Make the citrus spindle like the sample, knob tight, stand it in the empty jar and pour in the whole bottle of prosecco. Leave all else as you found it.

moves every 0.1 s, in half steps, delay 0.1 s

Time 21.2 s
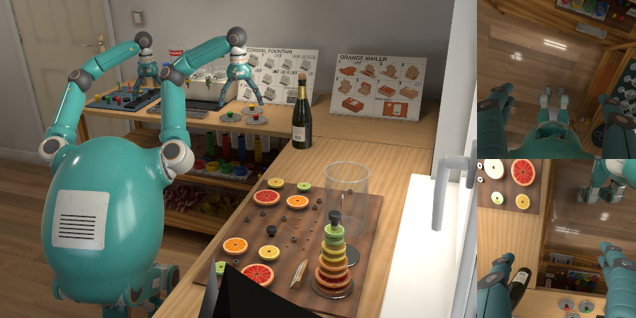C527 R489652661500600500402500518126t500425646i512574647m488574647e426630679 L394663728500600501598500481126t500575645i512426647m488426647e330636705

hold
R500496500 L500496500
R500488498e500490498 L500488498e502496502
R500478498e498478496 L500476498e502488502
R500470498e497468494 L500468498e504478500
R500460500e497460490 L500460498e506472499
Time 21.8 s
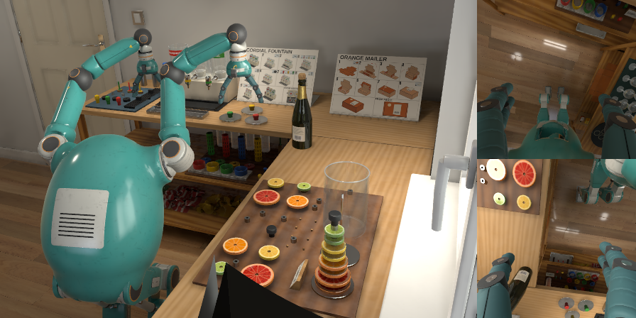C527 R489649660500600500402500519126t500425646i512574647m488574647e427627678 L394659727500600501598500481126t500575645i512426647m488426647e330635705

R500452500502500500500e497454488 L500452500502500500500e508466495
R498448498e499452486 L500446500e509460491
R500450498e499454488 L498450500e507458489
R500454500e499458490 L500456500e505458490
R500458500e499458492 L500458500e505458490
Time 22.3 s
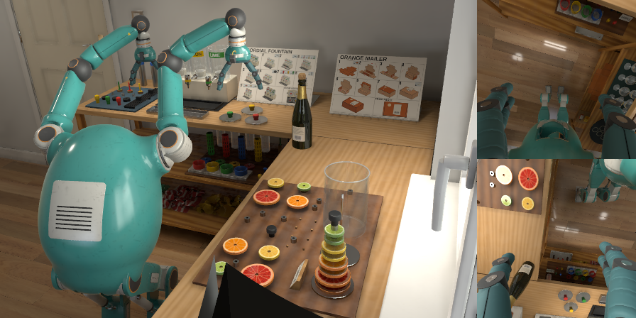C527 R489635660500600501402499518126t500425646i512574647m488574647e426615675 L394646727500600502598500481126t500575645i512426647m488426647e332625703

R500458500e497458492 L500456500e505456490
R500456500e497456490 L500456500e503456490
R500458498e497456492 L500458500e501458492
R500454498e497456490 L500454498e503454490
R500456500e497456492 L500454498e503454488
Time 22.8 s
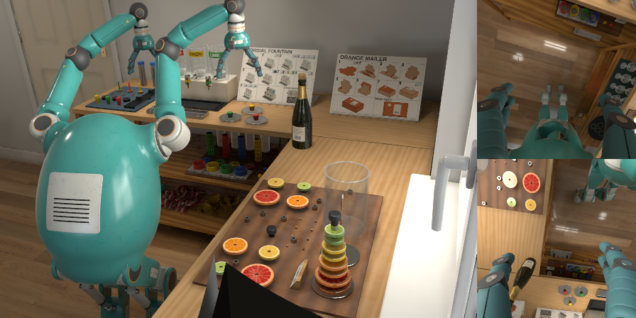C527 R489623660500600501402499519126t500425646i512574647m488574647e426603672 L394634727500600502598500481126t500575645i512426647m488426647e334613700

R500456498e497456492 L500456498e503456490
R500454498502500500500e497454490 L500452500502500500500e503454488
R500450500e497452488 L500450500e505452484
R500452498e497454488 L500450498e505452484
R500454498e497454488 L500454498e505454484
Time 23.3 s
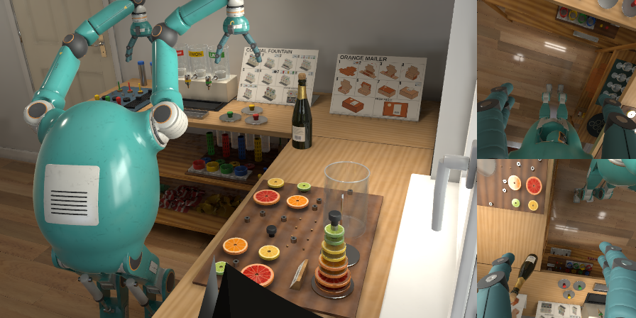C527 R489610660500600502402499518126t500425646i512574647m488574647e425590669 L394620726500600503598500481126t500575645i512426647m488426647e335600697

R500456500e495456488 L500456500e506454482
R500456500e495456486 L500456500e510454479
R500458502e495458484 L500460502e512456475
R500468504e494462481 L500470502e512462473
R501480506498500500500e493472485 L502484504498500500500e514474475
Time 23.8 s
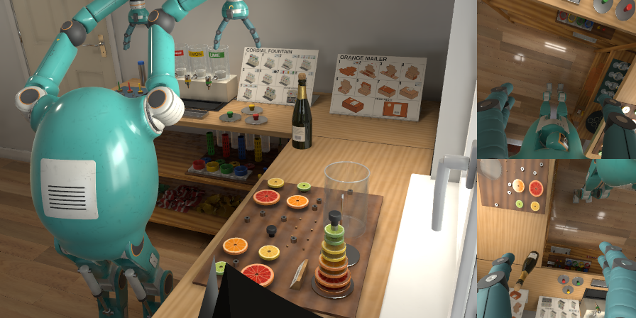C527 R489598659499600502402499519126t500425646i512574647m488574647e425578665 L394608726500600503598500481126t500575645i512426647m488426647e338587691

R501494508e497488494 L501498508e515490485
R503500508498500500500e500496498 L501504508498500500500
hold
R500498500
hold
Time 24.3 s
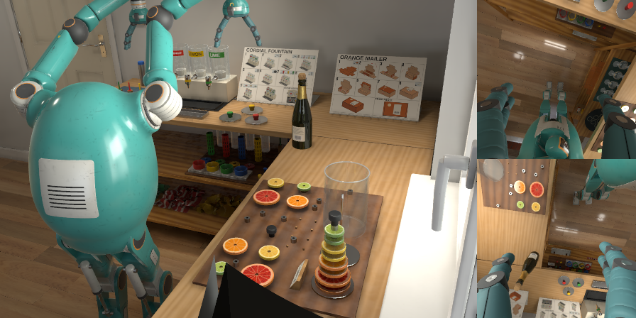C527 R489598662499600500402499518126t500425646i512574647m488574647e424575664 L394609728500600500598500481126t500575645i512426647m488426647e341585688

hold
hold
hold
hold
hold
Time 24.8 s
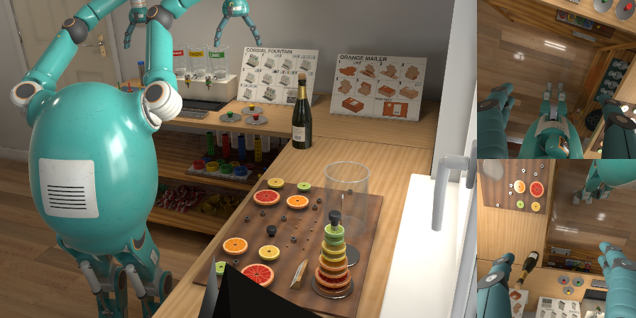C527 R489598661499600500402499518126t500425646i512574647m488574647e424574664 L394608728500600501598500481126t500575645i512426647m488426647e341585688

hold
hold
hold
B501499496
B502498490
B502496483
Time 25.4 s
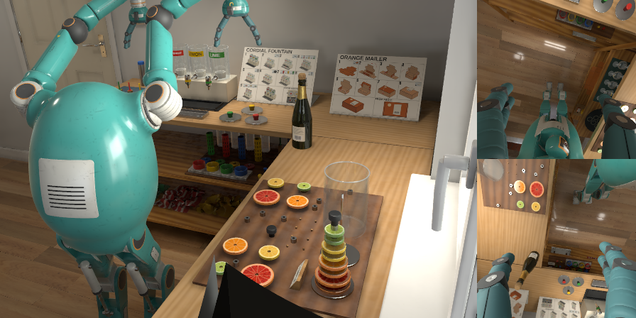C527 R489597661499600500402499519126t500425646i512574647m488574647e424574664 L395608728500600501598500481126t500575645i512426647m488426647e341585688

B503495477
B505494471
B506492466
B506491460
B507490454
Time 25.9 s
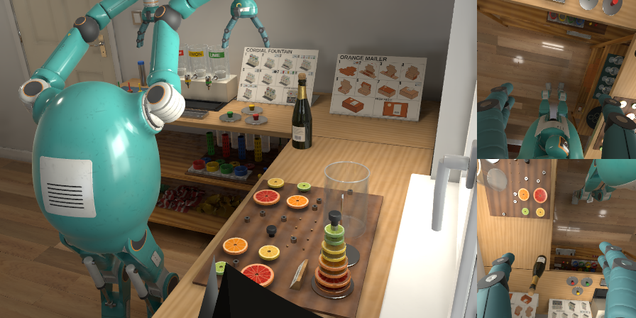C527 R497597651500600500404499528126t500425646i512574647m488574647e433574660 L409608726500600501596500472126t500575645i512426647m488426647e352584691

B508489449
B508487444
B509486439
B510486435
B510485431
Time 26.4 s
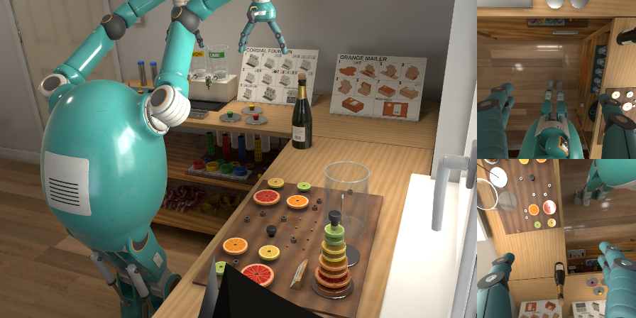C527 R511597627500600500411499546126t500425646i512574647m488574647e450574649 L440608718500600501588500453126t500575645i512426647m488426647e378585696

B510484428
B511483424
B512482422
B512481420
B512481418
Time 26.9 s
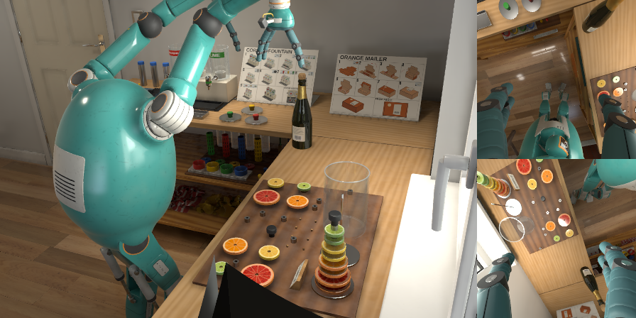C527 R522597590500600501428499569126t500425646i512574647m488574647e469574628 L479608698501600501572500431126t500575645i512426647m488426647e413584693

B512481416
B512481415
B512481414
L500500500 B512481415
B512481415
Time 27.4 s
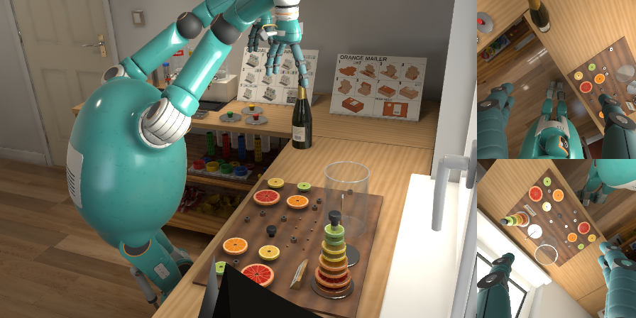C527 R522597546500600501453499588126t500425646i512574647m488574647e483574599 L515608662501600501547500412126t500575645i512426647m488426647e450584679

B512481416
B512481418
B512481420
B511482422
B511483425
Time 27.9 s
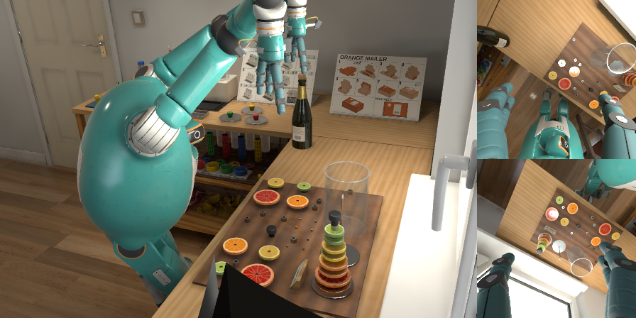C527 R509597505500600501483499598126t500425646i512574647m488574647e488574567 L537608618501600500517500401126t500575645i512426647m488426647e481584653

B511484428
B510485431
B509486435
B509487440
B508488445
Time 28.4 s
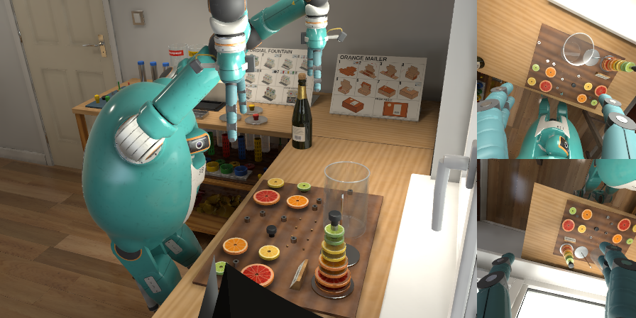C527 R487597475500600501510499600126t500425646i512574647m488574647e484574540 L545608576501600500490500400126t500575645i512426647m488426647e500584625

B508489450
B507490455
B506491460
B505492466
B505494472
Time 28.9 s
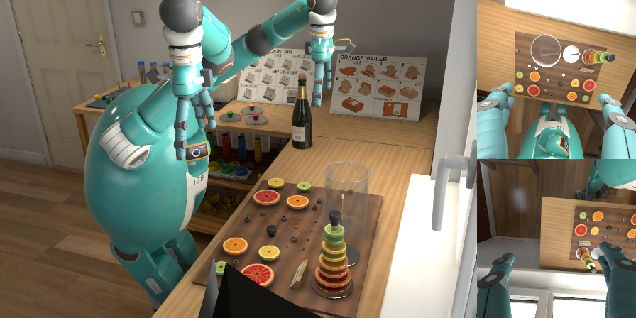C527 R468597458500600501528499596126t500425646i512574647m488574647e477574523 L543608546501600500472500404126t500575645i512426647m488426647e509584603

B504495478
B502497484
B501498490
hold
hold
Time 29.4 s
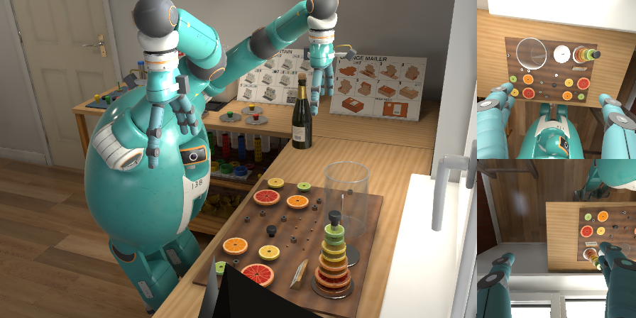C527 R459597452500600501535499594126t500425646i512574647m488574647e473574516 L541608534501600500465500406126t500575645i512426647m488426647e511585594

hold
hold
hold
hold
hold
L500504496498502502500
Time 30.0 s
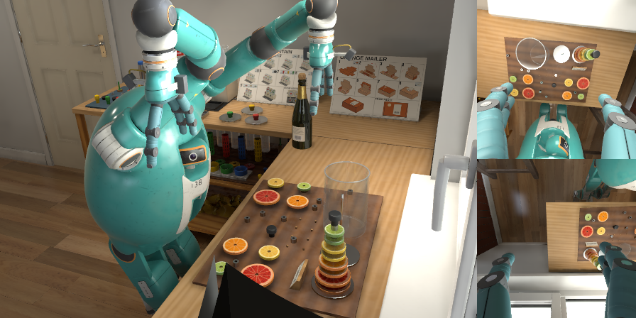C527 R459597452500600501535499594126t500425646i512574647m488574647e473574516 L541608534501600500465500406126t500575645i512426647m488426647e511584594

L499508490494506505500
L495512484487508509500
L494514479483510511500
L490518475479514514500e520512522
L487518469472516518500e522514526
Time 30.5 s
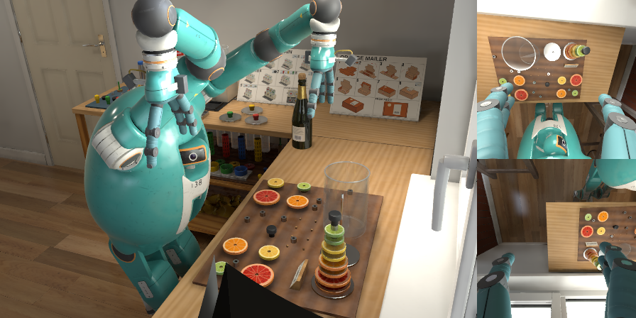C527 R459597452500600501535499594126t500425646i512574647m488574647e473574516 L540611530493599490458488410126t500575645i512426647m488426647e513587596

L483516464468516521500e526522530
L475508462462516525500e529522535
L473508464457514528500e537532541
L469492465453514530500e534532545
L467482467451510534500e532536547
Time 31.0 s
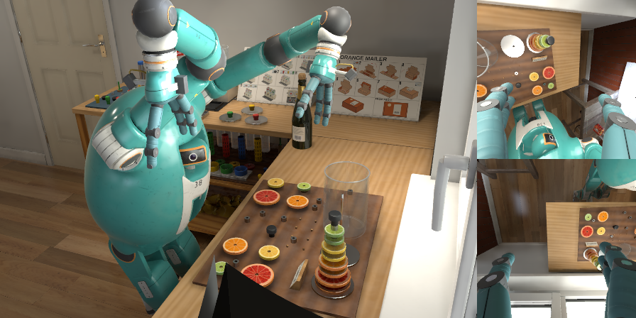C527 R459597452501600501535499594126t500425646i512574647m488574647e473574516 L533613520468586461453450427126t500575645i512426647m488426647e521592604

L468474471446506540500e534542551
L474456480444502543500e531542559
L483444490444496545500e529544563
L494436501446490548500e528550567
L509424513446484550500e522548572
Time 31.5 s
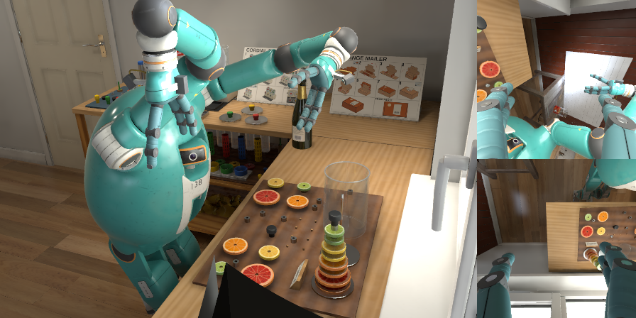C527 R459597452500600501535499594126t500425646i512574647m488574647e473574516 L525601514442540429481409464126t500575645i512426647m488426647e529603618

L530428525449478552500e518550574
L549426536453472554500e509546577
L568440546461464555500e505546579
L584454553469460554500e499542580
L593476558477456554500e493540580
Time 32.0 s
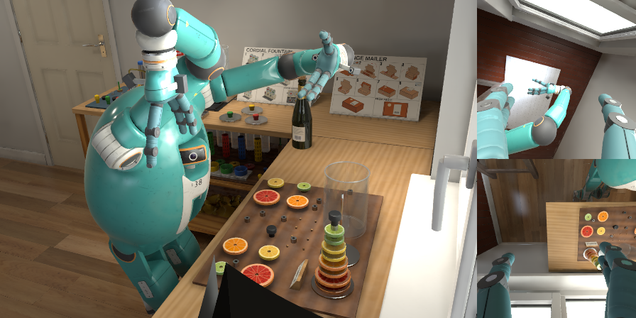C527 R459597452501600501535499594126t500425646i512574647m488574647e473574516 L537581522460480411531405507126t500575645i512426647m488426647e533615638

L599498565485454553500e487534581
L599520569496452552500e481528581
L594548570506452551500e477524578
L580570571514456549500e471518576
L564594572524460550500e468514572
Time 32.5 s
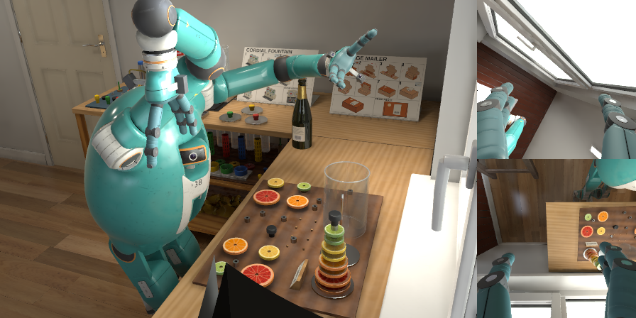C527 R459597452500600501535499594126t500425646i512574647m488574647e473574516 L565586540515469406563430533126t500575645i512426647m488426647e530623660

L544610574532462547500e464508569
L522628574538468545500e462502565
L502634574542474546500e461498561
L478638574548480544500e461494555
L455638578551486542500e460488549
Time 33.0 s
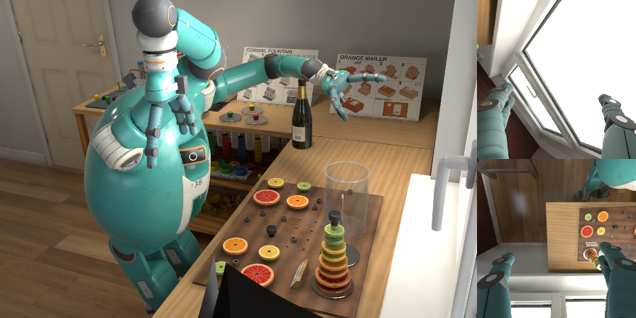C527 R459597452500600501535499594126t500425646i512574647m488574647e473574516 L573619560547515413579448534126t500575645i512426647m488426647e520625678

L439634579551492540500e460488543
L425622580551496538500e461484539
L415612581551500538500e463484535
L409600581549504536500e468486527
L407584576545508534500e470482524
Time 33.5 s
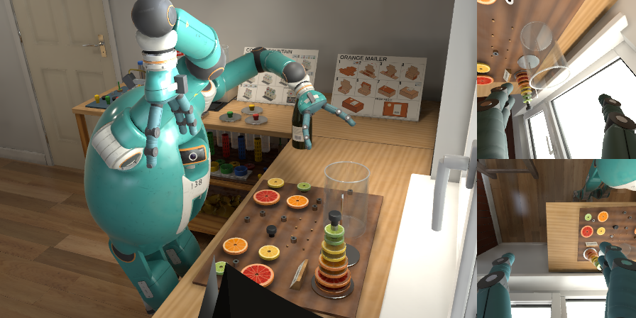C527 R459597452500600501535499594126t500425646i512574647m488574647e473574516 L554655583537567435593467518126t500575645i512426647m488426647e509622691

L407570572541510532500e472482522
L412556569538510529500e476488518
L420542561532508525500e479486514
L429534554528508522500e485490509
L442522545522508520500e485492509
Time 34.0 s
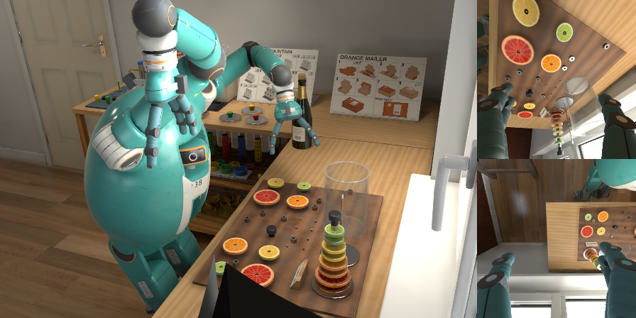C527 R459597452500600501535499594126t500425646i512574647m488574647e473574516 L529672603512592462599488502126t500575645i512426647m488426647e501617696

L455516536517508515500
L466514527513506511500
L479506516509502507500
L489502507
hold
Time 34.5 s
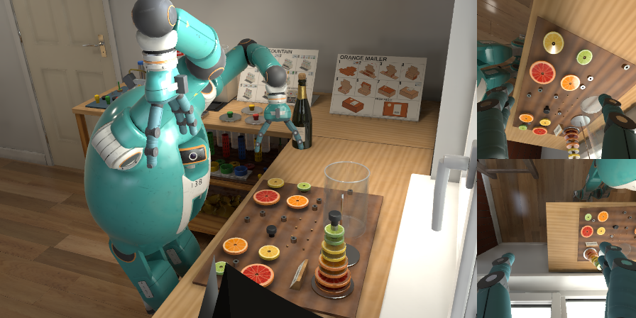C527 R459597452500600501535499594126t500425646i512574647m488574647e473574516 L519676611500597474600499496126t500575645i512426647m488426647e498615698

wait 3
R498500498498502500500
R495500494496504502500
R493500491496508504500
R491498489494510505500e511514491
R487496485489512507500e515520489
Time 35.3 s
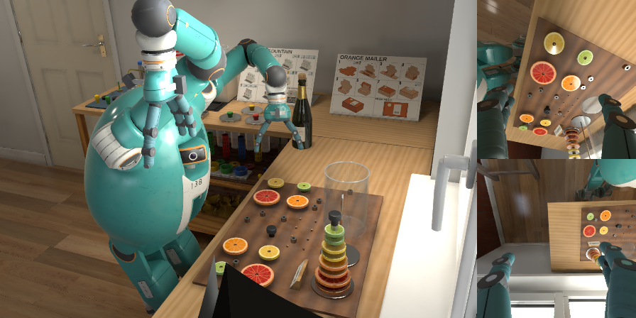C527 R458597451499600498538502592126t500425646i512574647m488574647e473575516 L519676611500597474600499497126t500575645i512426647m488426647e498615698

R483496483485516507500e517522489
R480494480483518509500e515522489 L500500500500502500500
R476492480481520510500e517526485
R474488478479522512500e519532486
R476488478477524514500e521536484
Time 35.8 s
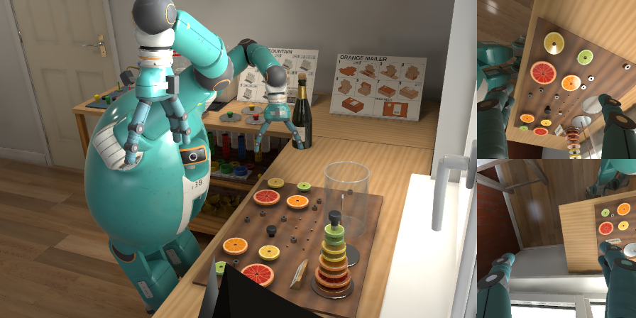C527 R453595446491598485551517584126t500425646i512574647m488574647e478580513 L519675611500597474600499496126t500575645i512426647m488426647e498615698

R476482480473524516500e523540486
R473474484468526517500e523544484
R473470486466526517500e524550482
R475464488462526519500e522550482
R481458492460526523500e522558482
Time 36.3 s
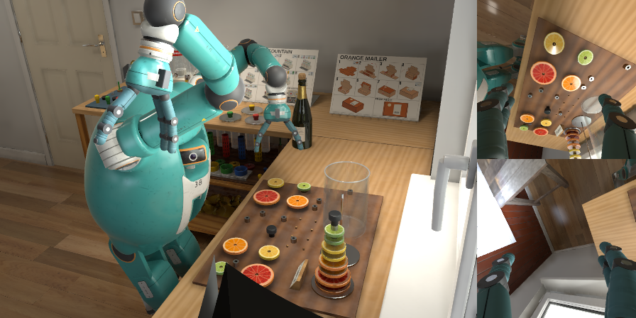C527 R445590440471589465564546562126t500425646i512574647m488574647e484592508 L519676611500597474600499496126t500575645i512426647m488426647e498615698

R488452501456526524500e522562480
R493448507454524524500e520568478
R501448514452524526500e518574475
R502446522447524528500e513576471
R507450533445528527500e507586464
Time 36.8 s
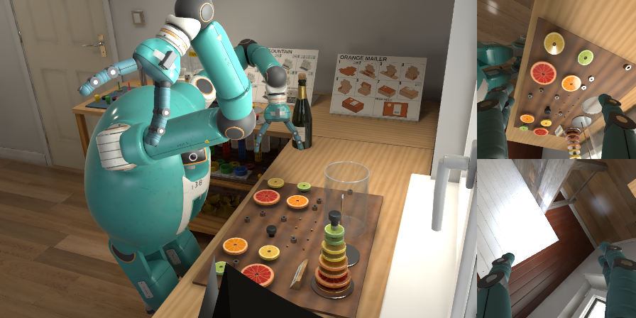C527 R441576440443559443560578520126t500425646i512574647m488574647e489609502 L519676611500597474600499496126t500575645i512426647m488426647e498615698

R506460543445532527500e498590454
R502472550444538525500e487594443
R497486556444542523500e476594430
R493500564442546521500e463592421 L500500500
R490514571438550519500e447588415
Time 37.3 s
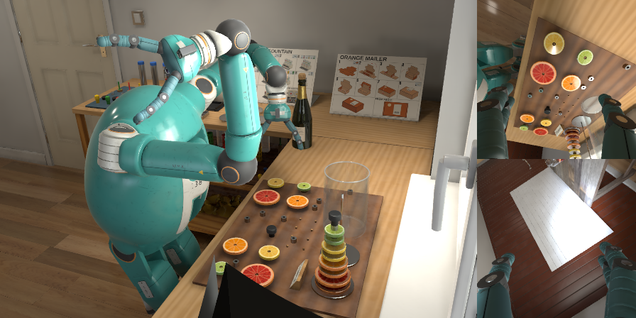C527 R441565453415511448535585461126t500425646i512574647m488574647e487633489 L519676611500597474600499496126t500575645i512426647m488426647e498615698

R491524578432548518500e433582414
R501536582428544520500e421576413
R513548585426540524500e409568416
R521560586423534530500e398560423
R527572585421528535500e390550430
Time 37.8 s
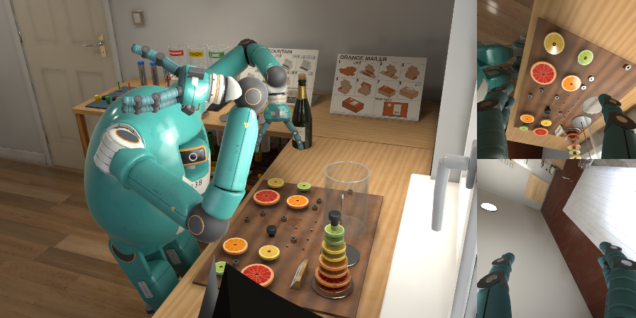C527 R441571475404472493494544410126t500425646i512574647m488574647e468655466 L519676611500597474600499496126t500575645i512426647m488426647e498615698

R531586583418520541500e385538436
R531604587412514547500e381524440
R524628600399508550500e380504446
R508642613392504545500
R492638614395504529500
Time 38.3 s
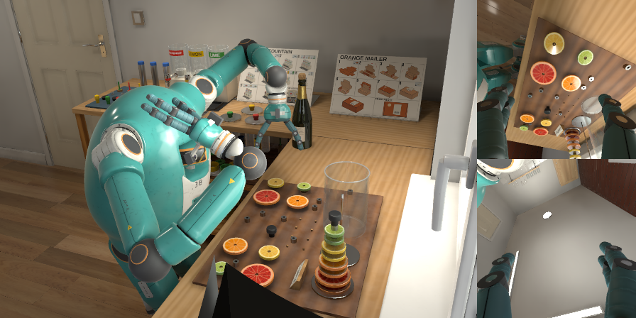C527 R450596501424451542478458412126t500425646i512574647m488574647e436664450 L519676611500597474600499496126t500575645i512426647m488426647e498615698

R487626599403506510500
R489616581412506494500
R495608562419508483500
R500602544426508474500
R510596529432510468500e515442493
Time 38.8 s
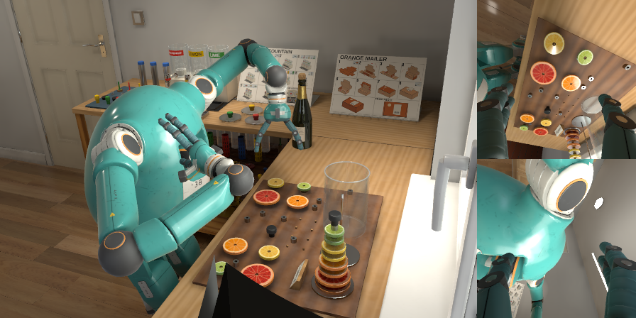C527 R448631527432495573482404477126t500425646i512574647m488574647e428652443 L519676611500597474600499496126t500575645i512426647m488426647e498615698

R519590514437510466500e513440493
R526584502441512465500e510444495
R533576491447512465500e506450497
R540566481451512464500e504452498
R544556476455512464500e504454500
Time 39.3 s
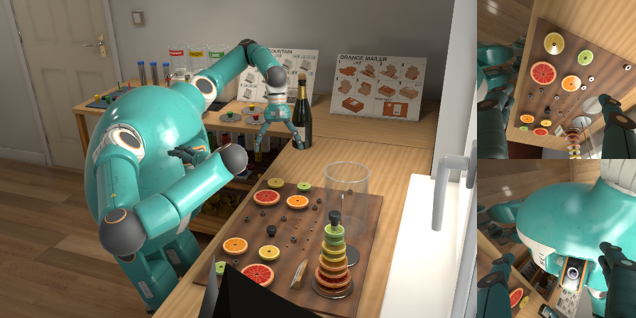C527 R454657530447555565456417534126t500425646i512574647m488574647e431638442 L519676611500597475600499496126t500575645i512426647m488426647e498615698

R547546472459512464500e500458500
R547536468463512465500e496460500
R547528466467510467500e496464500
R547520468471510469500e500468502
R545510468472508470500e496468502
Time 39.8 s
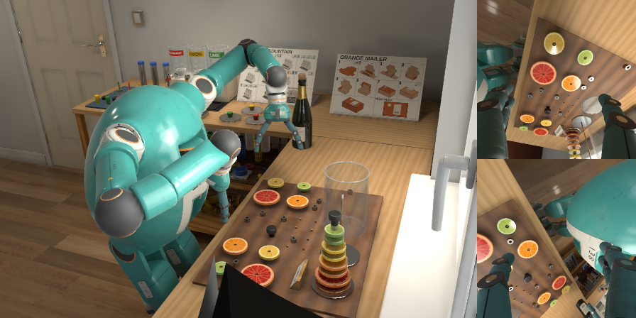C527 R467670521476588542440453565126t500425646i512574647m488574647e431627442 L519676611500597475600499496126t500575645i512426647m488426647e498615698

R543506470476508470500e494474501
R538502473480508474500e494476501
R534500475482506476500e496480502
R532496479484504479500e496480502
R526496482487504483500e498488502
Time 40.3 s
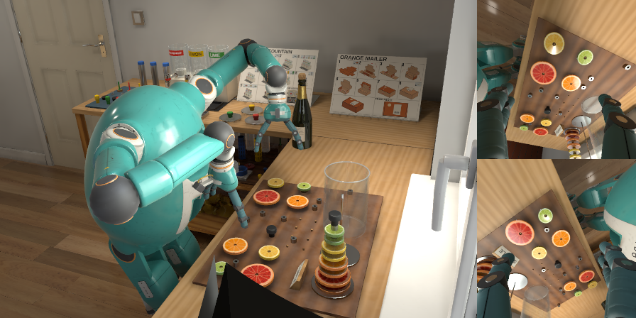C527 R479672513502597523437484576126t500425646i512574647m488574647e430620442 L519675611500597474600499496126t500575645i512426647m488426647e498615698

R521494484489504485500e496486502
R517496487493502487500
R513494491495502490500
R508496495
R504500496498500498500
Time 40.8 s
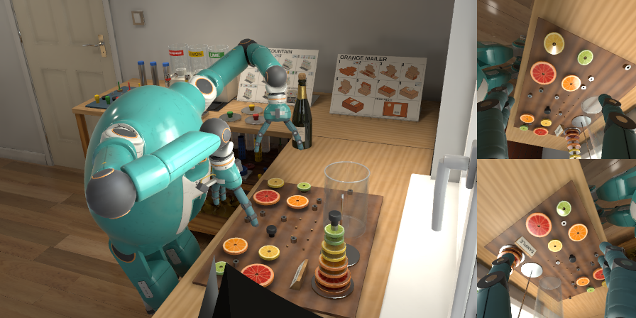C527 R485670509516598514439499579126t500425646i512574647m488574647e429617443 L519676611500597474600499496126t500575645i512426647m488426647e498615698

hold
hold
hold
R500504500t500507500i500493500m500493500 L504502500500498500500t500492500i500508500m500508500
R502512496t500512500i500488500m500488500 L510506499500496500500t500488500i500512500m500512500
R509534491502502496500t500511500i500489500m500489500 L520514498500490502500t500489500i500512500m500512500
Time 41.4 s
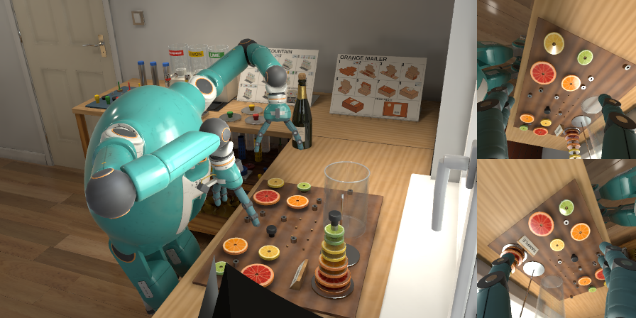C527 R485671508517598513439500579126t500426646i512572647m488572647e429617443 L519676611500597474600499496126t500574646i512427647m488427647e498615698

R515556485505504492500t500509499i500491499m500491499 L534520499502482502500t500491499i500511499m500511499
R520578480509506489500t500509502i500493501m500493501 L546526498502474502500t500493500i500511500m500511500
R522594476511506487500t500497500i500498500m500498500 L552528496502468502500t500494500i500511500m500511500
R522602474511508485500t500499500i500499500m500499500e470538493 L552528496502466502500t500494500i500512500m500512500
R522600476509508487500t500499498e476538494 L552526498502464502500t500493500i500512500m500512500
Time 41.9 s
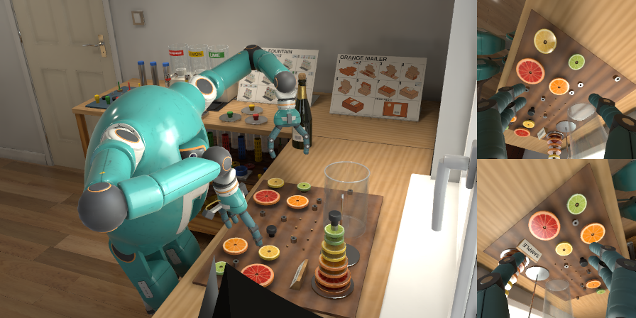C527 R490687504524595518442500581100t500441647i512558647m488558647e423625441 L529681610503597476599501515096t500559646i512446647m488446647e503621695

R520586478507506491500t500510501i500492501m500492501e488538497 L550524498500464502500t500493500i500512500m500512500
R515566483503502492500t500529500i500478500m500478500 L548522498500464502500t500492500i500512500m500512500
R509544489t500500499i500501500m500501500 L546526498502464502500t500491500i500512500m500512500
R506518495500500498500t500493499i500507499m500507499 L547522496502464500500t500491500i500512500m500512500
R502506498 L547522496502464502500t500491500i500512500m500512500
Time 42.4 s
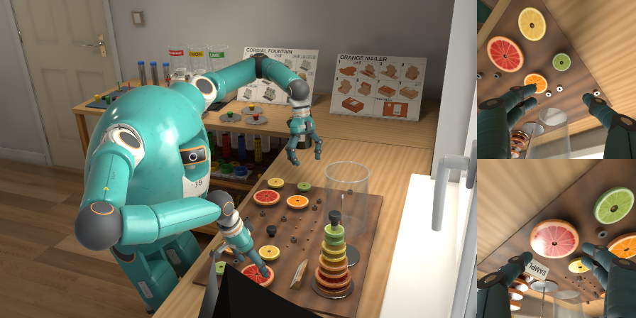C527 R495708499533592521445500583072t500456647i512545648m488545648e420634440 L543688610508597478588504547068t500548646i512463647m488463647e509628691

Rt500493499 L546522498502464502500t500491500i500512500m500512500
L546524498502464502500t500489500i500511500m500511500
R500500500 L546524498502464502500t500488500i500505500m500505500
L546524498502464502500t500488500i500504500m500504500
L549526496502464502500t500487500
